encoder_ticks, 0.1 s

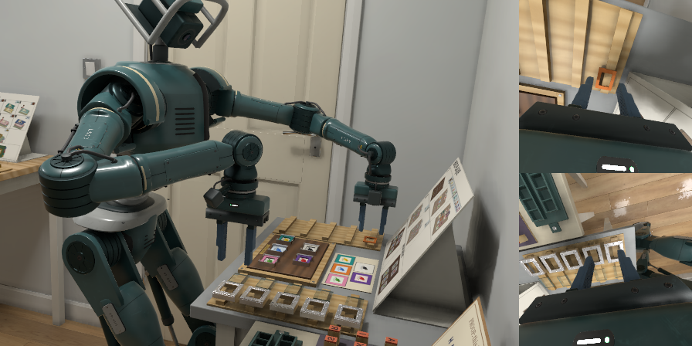R joints 44 68 -45 126 -103 100 -40, 354 -296 910, 0 -1 -100, -100 -1 0, 43. L joints 81 28 -93 65 -94 81 -52, 575 192 849, -1 1 -100, 100 0 -1, 43. Torso joints 382. Base. Camera 648 -1158 1282, -28 93 -22, 95 30 6
2543,2817,1536,3478,877,3191,1589,43,2969,2362,990,2784,973,2965,1452,43,382,0,0,2048

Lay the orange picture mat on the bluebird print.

2543,2817,1536,3478,877,3191,1589,43,2958,2357,987,2775,968,2954,1449,43,382,0,0,2048
